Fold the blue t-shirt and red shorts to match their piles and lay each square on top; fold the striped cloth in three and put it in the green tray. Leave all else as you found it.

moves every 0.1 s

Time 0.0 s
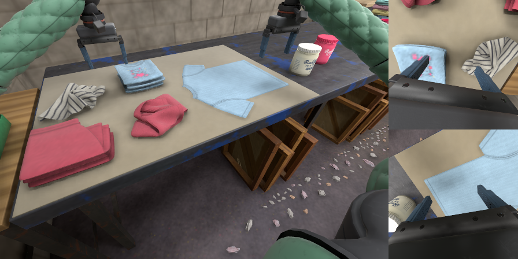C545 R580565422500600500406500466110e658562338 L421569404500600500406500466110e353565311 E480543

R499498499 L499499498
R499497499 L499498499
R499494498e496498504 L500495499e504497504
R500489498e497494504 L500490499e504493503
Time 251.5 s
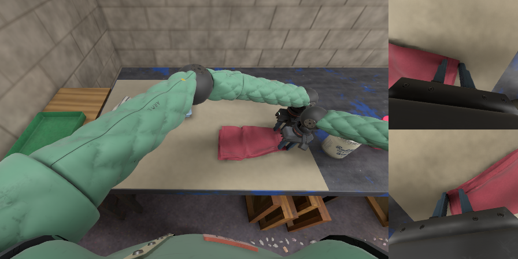C553 R604674355487599501401487508023e687575265 L607674382487599501599513493022e497579350 E500552

R496500499500500502500 L494501499500500503500e508515492
R496500499500500503495 L494500499500500503495e509515492
R495501499500500503500 L494500499500500504500e509521489
R495501499500500504492 L495500499500500504494e509527487
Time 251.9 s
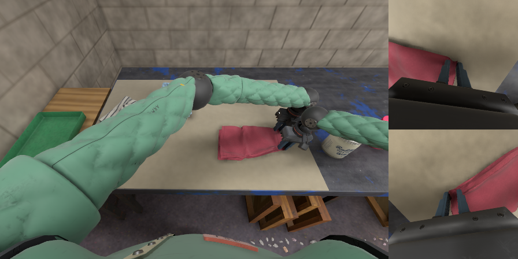C553 R602674355483598502402483508014e688575264 L605674382482598501598518492012e497583349 E500552

R495500499500500504500 L495500499501500504500e510531486
R495501499500500504494 L495500500501500504494e510533484
R494501499500500503494 L494500500501500503494e509525487
R494502498 L494500499
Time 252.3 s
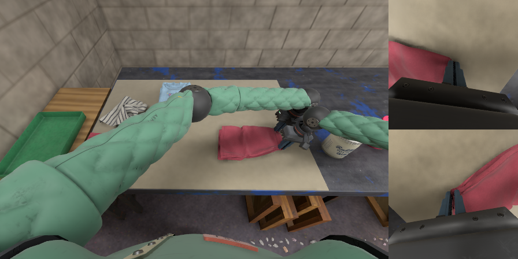C553 R601674356478598502403478508008e688575263 L604674383478598502597522492003e496594346 E500552

hold
hold
hold
R497500498 L498497499500500500500
R497497498500500499500 L497494499
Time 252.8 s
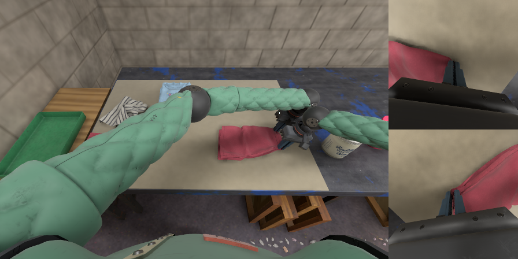C553 R601673356478598502403478508008e688575263 L603674382478597502597522493003e496594346 E500552

R496494498 L497491500500500499500
R496491498 L497489499
R497489498499500499500 L497488499500500499500
R498487498499500498490 L497487499500500499500
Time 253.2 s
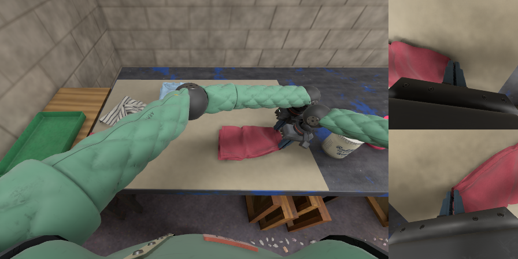C553 R600670355479598502403479508006e688574263 L603671382479598502597521493003e494593347 E500552

R497486499 L497485499500500498500
R496484499500500498500 L496483499
R495482499 L495483499500500498500
R495481499500500498500 L495481499
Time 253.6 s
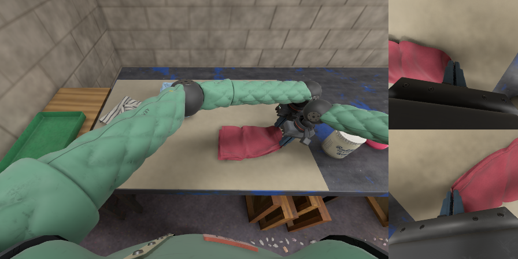C553 R599664355482598502402481508005e688573263 L602665382481598502598519492003e490591350 E500552

R495481499500500498500 L494480499499500498500
R494479499500500498500 L493479499499500498500
R494478499500500498500 L493479499500500498500
R493477500499500498500 L493477499500500498500e497489505
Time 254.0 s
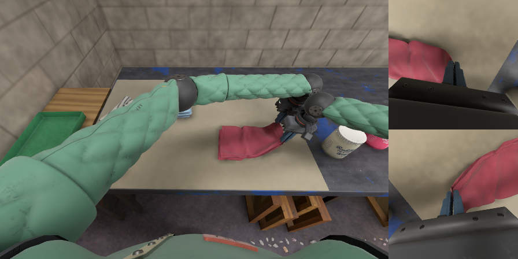C553 R597657355484599502402484508005e688572264 L599657382484599501598516492003e485588353 E500552

R491477499499500498500 L491476500500500498500e494490505
R490476499500500498500 L489475500500500498500e491492505
R489475499500500498500 L488476499500500498500e491494505
R487474500500500498500 L487474499499500498500e491491506
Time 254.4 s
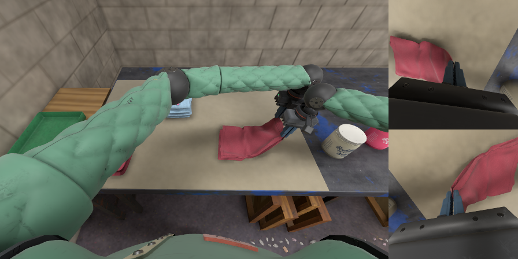C553 R594647355487599501401487508005e688571266 L596647383487599502599513492003e478584356 E500552

R485473500500500497500 L487473499499500498500e490492505
R484473499500500497500 L485473499500500498500
R483473499499500497500 L484473499500500498500
R482472499e494499519 L482472499500500498500
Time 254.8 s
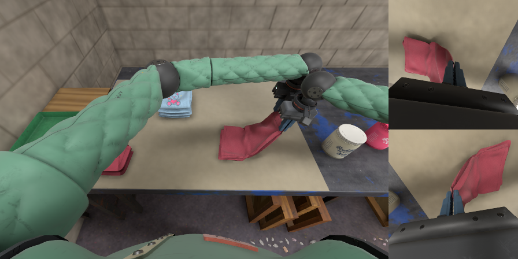C553 R589638355490599501401490508005e686571271 L591638382490599501599510492003e471580360 E500552

R481471500500500498500 L481471499499500498500
R480471500500500497500 L480471499499500497500
R479471499500500497500 L480471499
R480471500500500497500 L479470500500499498500
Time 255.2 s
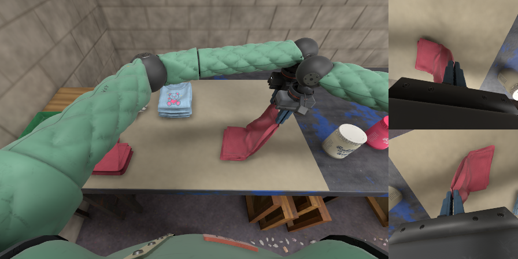C553 R580625356494600501400494508005e684570280 L583625383494600501599506492003e461576362 E500552

R480471500500498498500 L479471500500498498500
R480470500500496498500 L478470500500496498500
R479470500500495498500 L476470500500495499500e482488504
R477469500500495498500 L475470500500495499500
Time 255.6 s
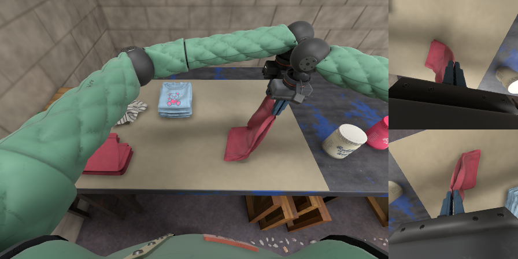C553 R574615356496600501400496504005e680570289 L575615383496600501600504496003e452572364 E500552

R477469500499495499500 L473469501500495499500
R477470501500495499500 L473470500499495499500e478479504
R477471502500495499500 L473470501499494498500e475471504
R478471501500494498500 L473471502500494498500e477474503
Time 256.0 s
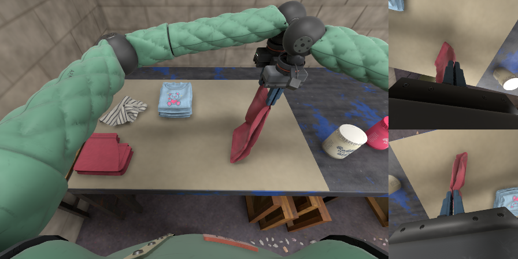C553 R565603356498600500400498497005e674568300 L565603384498600500600502503003e440563366 E500552

R479473501500494498500 L473473501500495499500e478486501
R481475501500494498500 L474475501500495499500
R484476502500493499500 L475476501500493499500
R486479502500491499500e489491517 L476479501500491499500
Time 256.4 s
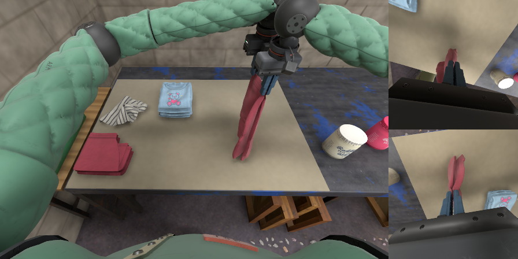C553 R557592358500600500401500487005e668566310 L553592385500600500599500513003e430557366 E500552

R487481503500489500500e490485515 L477481501500489500500e482485498
R488482504500488500500e493479512 L477482501500488500500e482474500
R489482505500487500500 L478481502500487500500e482476498
R490482506500486500500 L477483502499486500500
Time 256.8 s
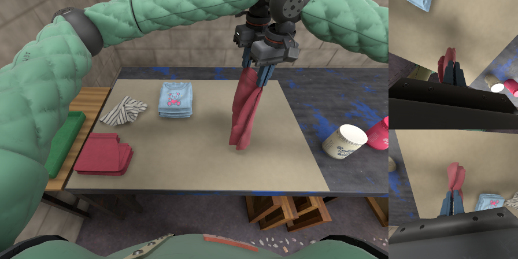C553 R552585360500600500404500471005e665558315 L544585386500600501596500529003e421548365 E500552

R490485506500486500500 L479484502499487500500
R491485507500487500500e492488510 L479486502500487500500
R491487507500487500500e494481508 L480487501500487500500
R492488506501488500500e494484507 L481489500500488500500
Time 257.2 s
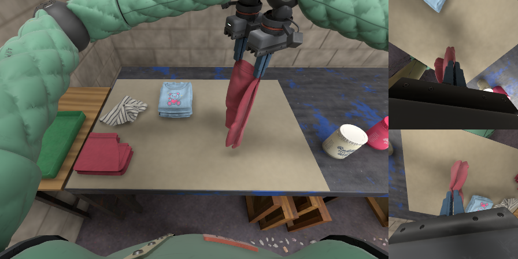C553 R549579363500600499412500453005e662552319 L536579387500600500588500547003e414546364 E500552

R492491506501488500500 L482491500500488500500
R492492506500489500500 L484493500500489500500
R492493507500488500500 L484493501500488500500
R492493507500488500500 L485493500500489500500
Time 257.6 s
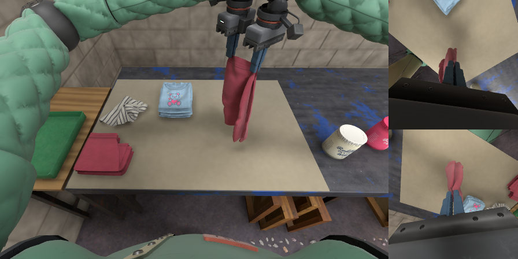C553 R546577366500600500420500439005e660551322 L530577388500600500579500561003e408545363 E500552

R493494506500489500500 L486494499500489500500
R493495505500490500500e494494506 L487495499500490500500
R493495505501490500500e493488506 L487495499500490500500
R494494506501490500500e493489506 L488495499500490500500
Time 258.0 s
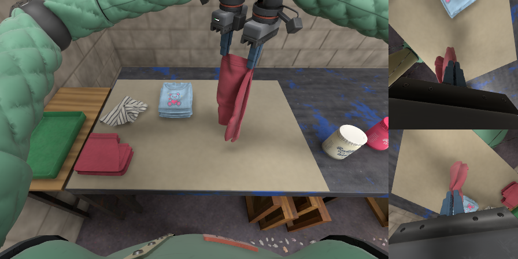C553 R544575369500600500430500428005e658548324 L525575388500600500569499572003e404544361 E500552

R494495506500491500500e494494506 L488495499500491500500
R494495506500491500500e493498507 L489495500500492500500
R495497505500491500500 L490497499500492500500
R495496505500492500500 L491496499500492500500
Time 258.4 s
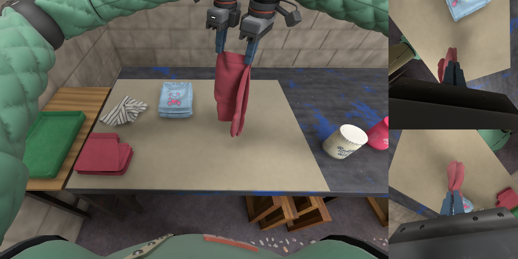C553 R542574372500600500440500420005e656545326 L521574388500600500560500580003e400543360 E500552

R495496504500493500500 L491496499500492500500
R495497503500494500500 L492497499500493500500
R497498502500496500500
R498498500
